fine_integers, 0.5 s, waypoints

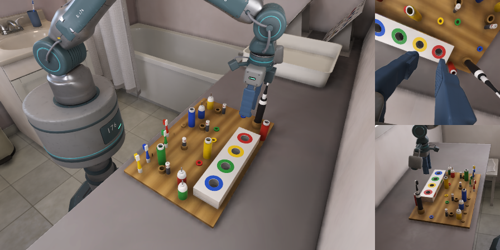R 691 8 198, -1 -1 -100, 22 98 -1, 38. Camera 666 -603 616, -21 73 -65, 96 28 0
69150,831,19765,-3435,-31130,130,3803

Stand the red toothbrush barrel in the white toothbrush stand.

77003,9714,15631,-4812,-31013,143,3803
